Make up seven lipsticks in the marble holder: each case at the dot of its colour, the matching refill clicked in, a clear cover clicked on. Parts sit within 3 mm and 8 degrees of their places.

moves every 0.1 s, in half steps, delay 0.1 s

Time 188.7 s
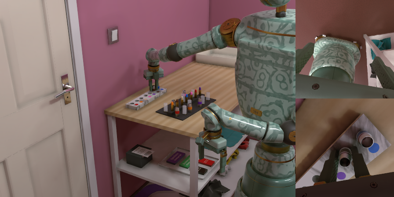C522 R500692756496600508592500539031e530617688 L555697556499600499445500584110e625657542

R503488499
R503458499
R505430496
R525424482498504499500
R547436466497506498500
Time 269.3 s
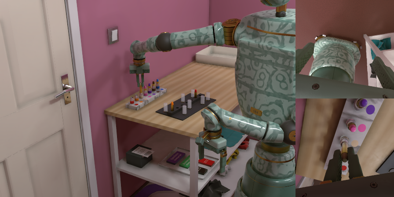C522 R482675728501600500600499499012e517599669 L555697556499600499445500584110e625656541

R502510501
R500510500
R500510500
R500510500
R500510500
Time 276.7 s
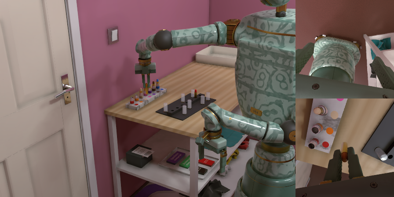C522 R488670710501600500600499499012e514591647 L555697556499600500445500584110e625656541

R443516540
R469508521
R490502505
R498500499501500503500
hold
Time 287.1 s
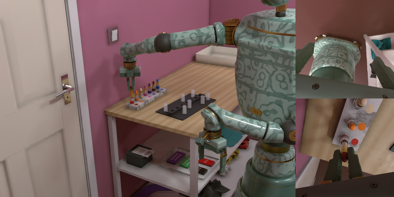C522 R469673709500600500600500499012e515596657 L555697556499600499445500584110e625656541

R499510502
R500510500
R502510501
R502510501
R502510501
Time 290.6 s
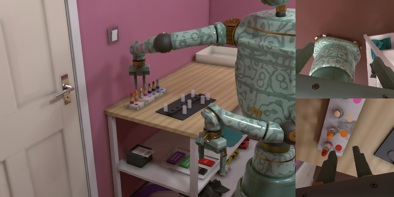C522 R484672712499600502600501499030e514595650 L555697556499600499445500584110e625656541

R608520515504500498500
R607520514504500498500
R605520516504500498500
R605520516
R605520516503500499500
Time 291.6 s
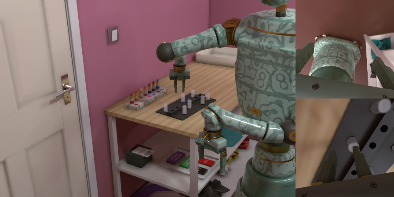C522 R538683720500600508600500500030e516606649 L555697556499600500445500584110e625656541

hold
hold
hold
R500520500502502501500
R498538499
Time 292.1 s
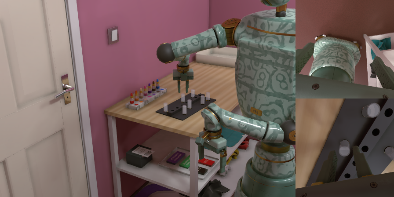C522 R541683721500600509600500500030e517607651 L555697556499600499445500584110e625656541

R498542499
R500536500
R501522498
R501506498
hold
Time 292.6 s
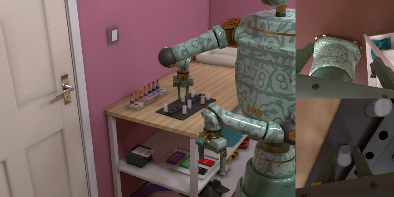C522 R541693720500600509600500499030e518612652 L555697556499600499445500584110e625656541

R500498500500500500469
hold
hold
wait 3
R502464501
R498428503
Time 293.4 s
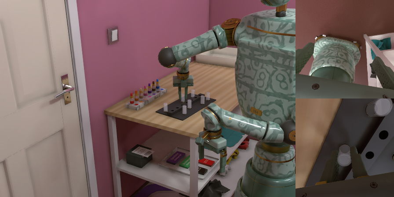C522 R541692720500600509600500499021e518612651 L555697556499600499445500584110e625656541

R490412513503500499500
R480416528504500500500
R461440551504500500500
R444464571506500499500
R438478582507500500500
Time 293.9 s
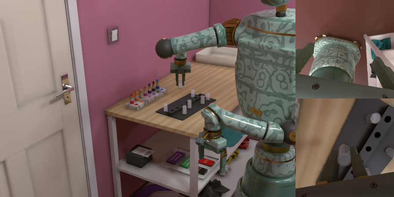C522 R536673726500599512600500499021e515602653 L555697555499600500445500584110e625656541

R437482583507500500500
R435484582508500502500
R435486582508500502500
R435492582508500502500
R438500582509500501500
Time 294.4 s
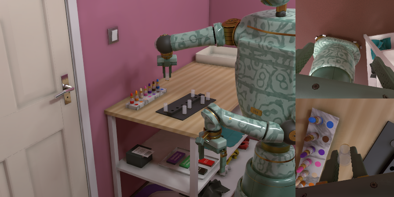C522 R519668748501598517600499499021e517601668 L555697556499600500445500584110e625656541

R448512569509500501500
R461520551
R478514529505498503500
hold
R498500499
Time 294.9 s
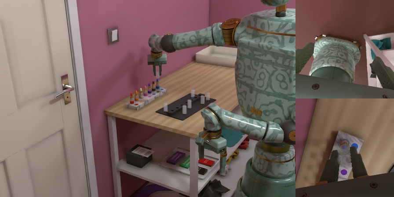C522 R507671764501597523600499499021e523604682 L555697556499600499445500584110e625656541

hold
hold
R502504501
R500508500
R500510500
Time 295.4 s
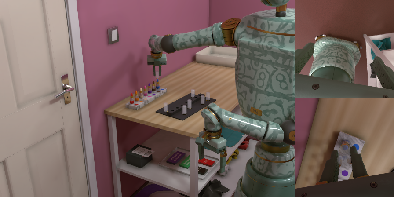C522 R506672764500597523600500499021e523604682 L555697556499600499445500584110e625656541

R500510500
R502510501
R500510500
R500510500
R501510498
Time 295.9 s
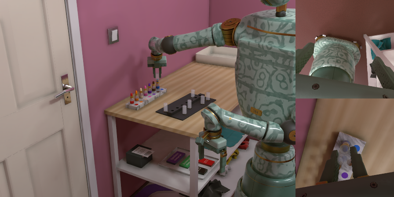C522 R506675764500597523600500499021e523606683 L555697556499600499445500584110e625656541

R501512498
R501512498
R501510498
R500508500
R500508500
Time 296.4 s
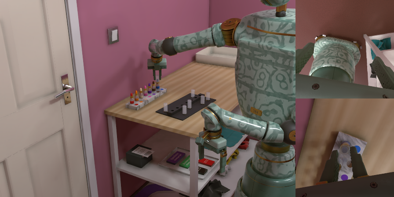C522 R506678764500597523600500499021e524607683 L555697556499600499445500584110e625656541

R501508498
R501506498
R501502503
R500502504
R501502506497500501500
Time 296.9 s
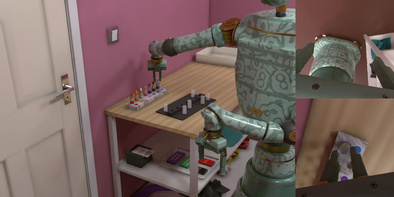C522 R506680764500597523600500499021e525608683 L555697556499600500445500584110e625656541

R501500506496500500500
R502500504493502500500
R502504501488500500500
R500508500486500501500
R500508500483500501500
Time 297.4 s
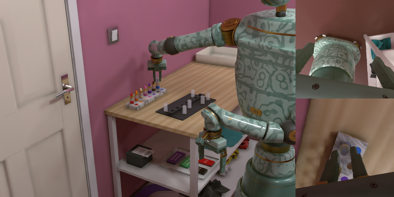C522 R506681765501598517600500499021e527608689 L555697556499600500445500584110e625656541

R500506500487500502500
R500506500
R500508500
R500510500
R499514502
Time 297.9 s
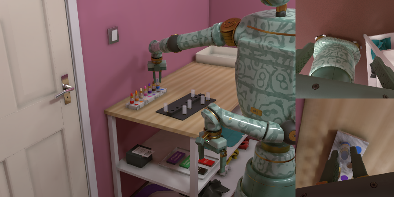C522 R506683765500600509600500499021e531607695 L555697555499600500445500584110e625656541

R499518502
R499516502
R498504503500500500500
hold
R499504502
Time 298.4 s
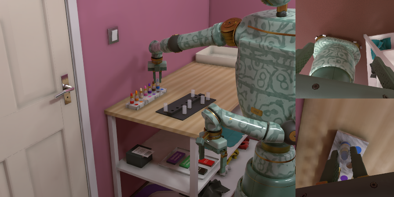C522 R507683764500600508600500499021e532607696 L555697555499600500445500584110e625656541

hold
hold
hold
R500500500
hold
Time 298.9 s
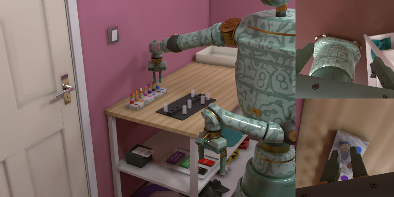C522 R506683765500600508600500499021e532607696 L555697555499600500445500584110e625656541

hold
hold
hold
R499502502500500500510
hold
hold
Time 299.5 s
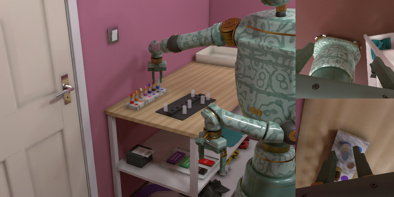C522 R506683765500600509600500499031e532607696 L555697556499600499445500584110e625656541

hold
hold
R501496498
R501474498
R501438498
R511416493
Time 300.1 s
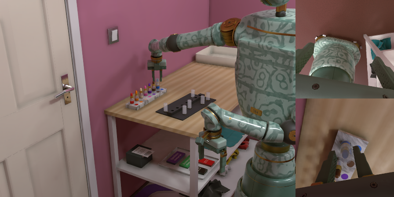C522 R506679765500600509600500499031e530606695 L555697556499600499445500584110e625656541

R529414480
R552442466
R573492454
R586528448
R592538446
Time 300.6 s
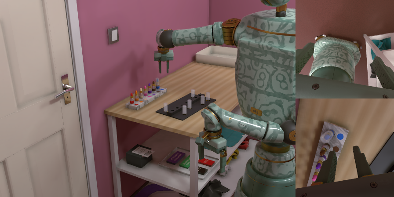C522 R519667757499600509600501499031e521598682 L555697555499600499445500584110e625656541

R595540446
R596542447
R595542448
R594542447
R586538452
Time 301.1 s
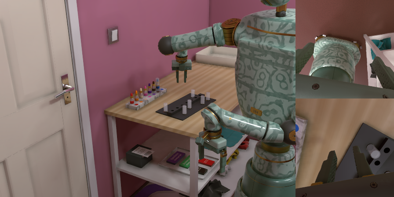C522 R544678743499600509600501499031e519604673 L555697556499600499445500584110e625656541

R573530458
R550520472
R523510489501500498500
R507502497
hold
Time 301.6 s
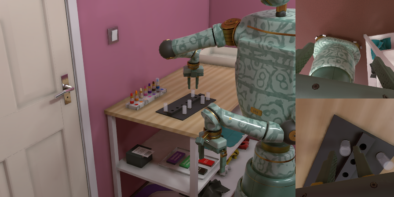C522 R557684735500600510600500499031e520608672 L555697556499600499445500584110e625656541

hold
R501518503
R501536503497500501500
R502542501
R502534501
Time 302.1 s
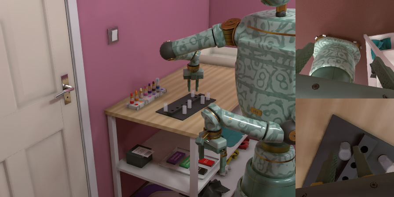C522 R557689736500600509600500499031e521610672 L555697556499600500445500584110e625656541

R501520498
hold
hold
R502498501500500500469
hold
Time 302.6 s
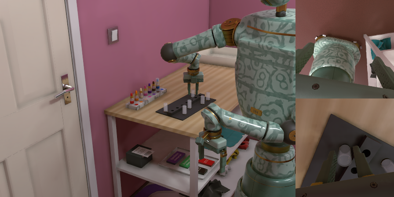C522 R557693735500600509600500499030e522613673 L555697556499600499445500584110e625656541

hold
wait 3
R500462500
R494424501
R477410507503500499500
R456416515504500500500e482464475
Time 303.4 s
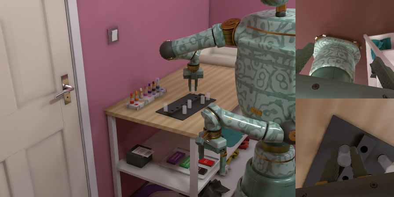C522 R557685736500600509600500499021e520608672 L555697556499600499445500584110e625656541

R429438524504500500500
R408460530506500501500
R399476534507500500500
R396486535507500500500
R395490536506500501500
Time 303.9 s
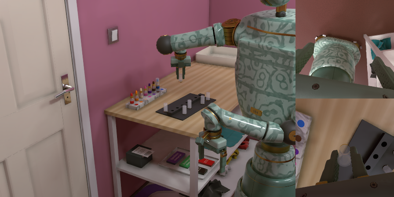C522 R537670742501599514600499499021e517601667 L555697556499600499445500584110e625656541

R398490536506500501500
R398496536508500502500
R399504534508500502500
R416514530508500502500
R437522522506498501500
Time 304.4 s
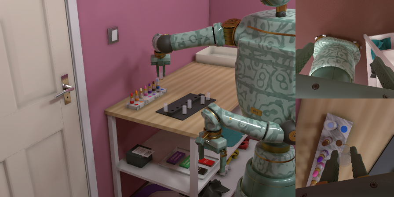C522 R509668752501598520600499498021e518601671 L555697556499600500445500584110e625656541

R467516512
R489506503503500502500
R500500500
hold
hold
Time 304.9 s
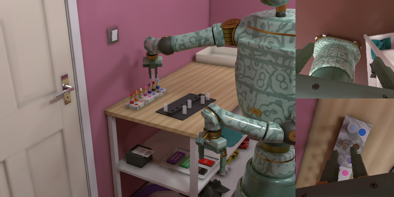C522 R500672754500597523600500499021e519604674 L555697556499600500445500584110e625656541

hold
R502500501
hold
R502498501
R502498501
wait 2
R500502500
R500506500
R500510500
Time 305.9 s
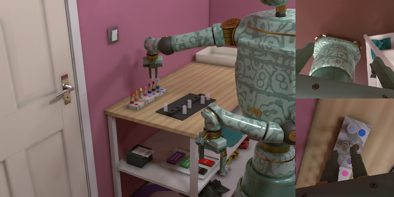C522 R500672755500597523600500499021e519604674 L555697556499600499445500584110e625656541

R500510500
R500510500
R500510500
R500510500
R502510501
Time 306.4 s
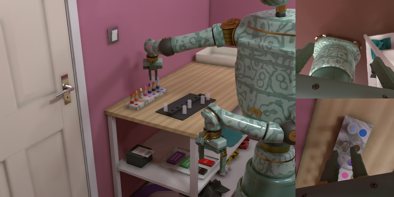C522 R500675755500597523600500499021e520606675 L555697556499600499445500584110e625656541

R502510501
R501510498
R499510497
R499510497
R501510498
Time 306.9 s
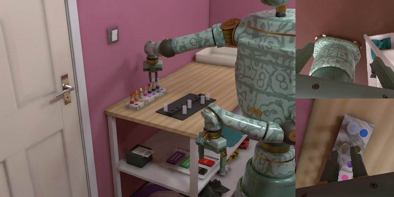C522 R500678755500597523600500499021e521607675 L555697556499600499445500584110e625656541

R501508498
R500504500
R501502503
R502502504
R501502506497500501500
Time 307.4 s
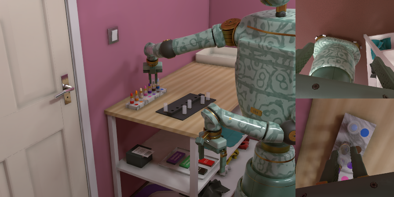C522 R500680755500597523600500499021e521609675 L555697556499600499445500584110e625656541

R501500506496500500500
R501502506493500500500
R501504503490500501500
R500506500486500501500
R500508500484500499500
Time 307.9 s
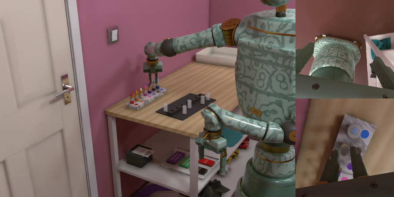C522 R500681756500598518600500499021e523608680 L555697556499600500445500584110e625656541

R500506500487500502500
R501506498
R501508498
R500510500
R499514502
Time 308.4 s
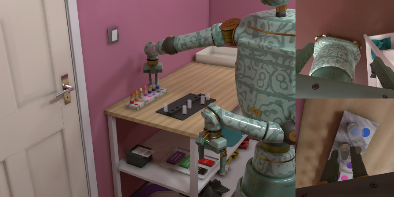C522 R500683755500600509600500499021e525607686 L555697555499600500445500584110e625656541

R499518502
hold
R499514502
R499504502
hold
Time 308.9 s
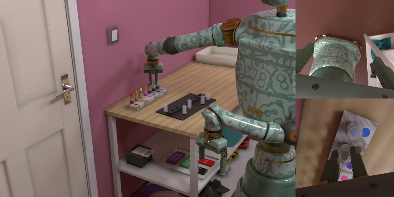C522 R500683755500600509600501499021e526607687 L555697555499600500445500584110e625656541

R499504502500500500500
hold
hold
hold
R500500500500500500500
hold
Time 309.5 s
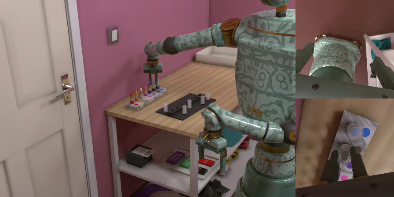C522 R500683755500600508600500499021e526607687 L555697555499600500445500584110e625656541

hold
hold
R499502502500500500510
hold
R502498501
R502488501
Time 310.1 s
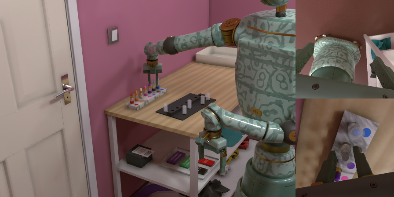C522 R500684756500600508600500499031e526607687 L555697556499600499445500584110e625656541

R501460498
R503436495501500498500
R507434469498500499500
R513450440
R518480417497500501500
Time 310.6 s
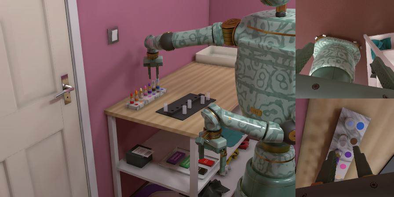C522 R501671751500600508600500499031e522601681 L555697556499600499445500584110e625656541

R523508406496500500500
R523524401
R523526401497500498500
R523526401495500497500
R523526401
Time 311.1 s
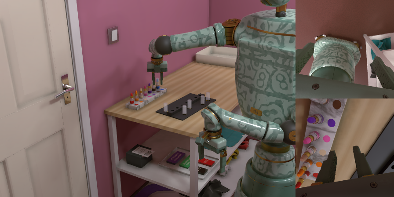C522 R507674727500600506600500499031e515599657 L555697556499600499445500584110e625656542

R523526401496500500500
R523524401496500500500
R524526400496500500500
R524526404496500500500
R520520418497500498500
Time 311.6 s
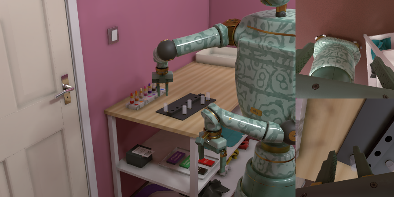C522 R513681700499600503600501499031e517599634 L555697556499600499445500584110e625656542

R517514438497500498500
R509508466
R504504490
R501502498498500499500
hold
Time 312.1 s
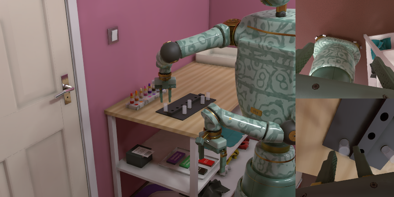C522 R515684689500600501600500499031e520599623 L555697556499600499445500584110e625656542

R500498500
hold
hold
R500498500
hold
R500498500
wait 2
R500518500499500502500
R500538500
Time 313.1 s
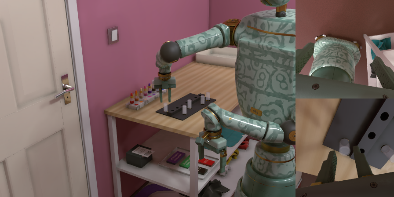C522 R515683689501600500600499499031e520599623 L555697556499600499445500584110e625656541

R500542500
R500534500
R500520500
hold
hold
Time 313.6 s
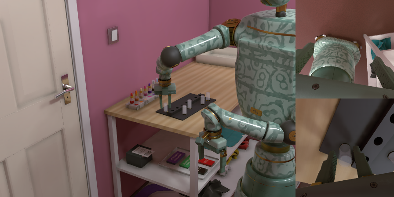C522 R515692689500600500600500499031e521605625 L555697556499600500445500584110e625656541

R501498498500500500468
hold
hold
hold
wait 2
R502462501
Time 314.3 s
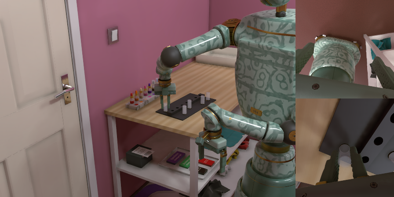C522 R515692689500600500600500499021e521605625 L555697556499600499445500584110e625656541

R499424506
R493410524503500499500
R483416546506500499500
R474438573506500499500
R467460592504500500500
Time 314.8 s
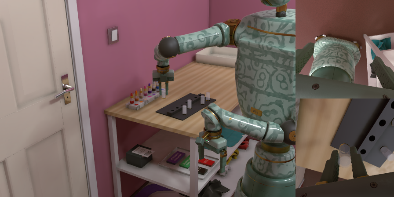C522 R512673696500600503600500499021e518594626 L555697555499600500445500584110e625656541

R465476603506500501500
R464484605507500500500
R462486603509500501500
R462488603508500502500
R464496605508500502500
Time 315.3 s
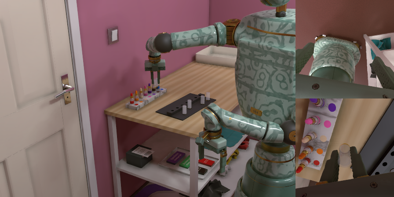C522 R502668723501600508600499499021e514594648 L555697556499600500445500584110e625656541

R463504602508500502500
R468514586508500502500
R476520565508500502500
R487514537
R495506511
